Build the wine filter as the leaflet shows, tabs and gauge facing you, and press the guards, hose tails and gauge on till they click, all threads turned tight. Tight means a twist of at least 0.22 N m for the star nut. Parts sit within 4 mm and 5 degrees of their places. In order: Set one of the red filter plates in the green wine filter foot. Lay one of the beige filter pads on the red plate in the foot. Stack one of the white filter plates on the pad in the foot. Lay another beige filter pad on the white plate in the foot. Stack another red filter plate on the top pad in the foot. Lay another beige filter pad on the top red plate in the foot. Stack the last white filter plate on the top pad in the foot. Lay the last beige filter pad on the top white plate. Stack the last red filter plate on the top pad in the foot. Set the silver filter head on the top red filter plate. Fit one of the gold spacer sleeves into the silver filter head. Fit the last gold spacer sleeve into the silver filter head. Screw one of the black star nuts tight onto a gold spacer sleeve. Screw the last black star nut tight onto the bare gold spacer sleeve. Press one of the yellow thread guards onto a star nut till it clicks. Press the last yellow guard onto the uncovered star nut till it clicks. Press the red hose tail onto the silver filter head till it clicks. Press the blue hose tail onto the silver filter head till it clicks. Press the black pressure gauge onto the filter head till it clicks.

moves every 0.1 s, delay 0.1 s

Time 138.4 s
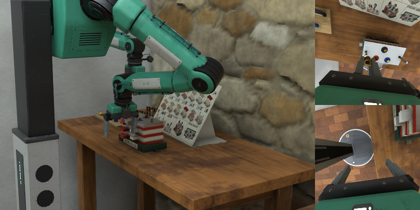C512 R465629709490598514585501553110e540558644 L474603790500600500553500415021e407531852

hold
hold
hold
L499500500
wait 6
L496503498501500497500
L493508497503500494500
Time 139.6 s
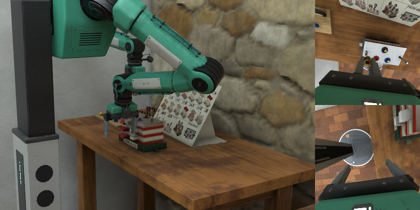C512 R465629709490598514585501553110e540558644 L474603790500600500553500415021e407531852

L489513496505500491500
L489514495506500491500
L493513497504500493500
L499511500502500496500
L502509501
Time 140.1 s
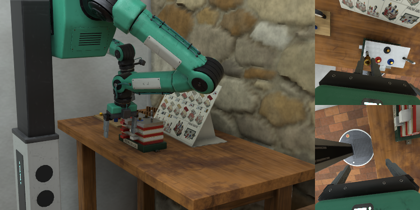C512 R465628709490598514585501553110e540558644 L470609788513599507553500415021e401535851

L503506501500500501500
L503504500497500504500
L501503500495500508500
L500501499494500510500
L500500499494500509500e511494501
